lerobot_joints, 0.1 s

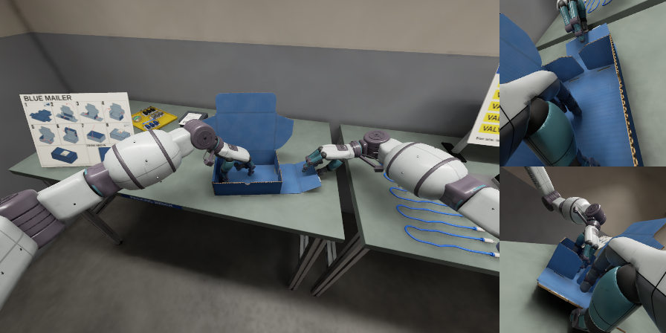R joints 77 51 -62 72 143 -72 -94, 731 -246 40, -1 57 -82, -1 82 57, 17, tips 21 32 153, 23 84 155, 9 54 93. L joints 81 39 -66 97 76 -59 -18, 721 43 22, 0 0 -100, -38 92 0, 53, tips 21 -7 153, 21 -106 154, 8 -54 92. Torso joints 469. Base. Camera 200 0 583, 72 0 -70, 0 -100 0
{"right_j1.pos": 76.7, "right_j2.pos": 50.7, "right_j3.pos": -61.7, "right_j4.pos": 71.8, "right_j5.pos": 142.8, "right_j6.pos": -72.0, "right_j7.pos": -93.5, "right_grip.pos": 14, "right_thumb_x.pos": 21.2, "right_thumb_y.pos": 31.7, "right_thumb_z.pos": 153.2, "right_index_x.pos": 22.8, "right_index_y.pos": 84.2, "right_index_z.pos": 154.6, "right_middle_x.pos": 8.7, "right_middle_y.pos": 54.5, "right_middle_z.pos": 93.0, "left_j1.pos": 81.1, "left_j2.pos": 38.8, "left_j3.pos": -65.8, "left_j4.pos": 97.3, "left_j5.pos": 76.0, "left_j6.pos": -59.1, "left_j7.pos": -18.0, "left_grip.pos": 44, "left_thumb_x.pos": 21.0, "left_thumb_y.pos": -6.9, "left_thumb_z.pos": 152.9, "left_index_x.pos": 21.2, "left_index_y.pos": -106.1, "left_index_z.pos": 154.3, "left_middle_x.pos": 8.5, "left_middle_y.pos": -54.3, "left_middle_z.pos": 91.6, "t1.pos": 468.5, "forward.pos": 0.0, "left.pos": 0.0, "turn_left.pos": 0.0}

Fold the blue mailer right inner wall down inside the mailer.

{"right_j1.pos": 77.6, "right_j2.pos": 50.8, "right_j3.pos": -61.1, "right_j4.pos": 74.0, "right_j5.pos": 142.2, "right_j6.pos": -70.9, "right_j7.pos": -90.9, "right_grip.pos": 14, "right_thumb_x.pos": 21.4, "right_thumb_y.pos": 31.6, "right_thumb_z.pos": 153.2, "right_index_x.pos": 22.3, "right_index_y.pos": 83.8, "right_index_z.pos": 154.6, "right_middle_x.pos": 8.7, "right_middle_y.pos": 54.5, "right_middle_z.pos": 93.1, "left_j1.pos": 80.8, "left_j2.pos": 38.3, "left_j3.pos": -66.7, "left_j4.pos": 96.2, "left_j5.pos": 75.4, "left_j6.pos": -59.5, "left_j7.pos": -18.2, "left_grip.pos": 43, "left_thumb_x.pos": 21.2, "left_thumb_y.pos": -8.9, "left_thumb_z.pos": 153.1, "left_index_x.pos": 21.8, "left_index_y.pos": -107.5, "left_index_z.pos": 154.7, "left_middle_x.pos": 8.5, "left_middle_y.pos": -54.4, "left_middle_z.pos": 90.9, "t1.pos": 467.7, "forward.pos": 0.0, "left.pos": -0.1, "turn_left.pos": 0.0}
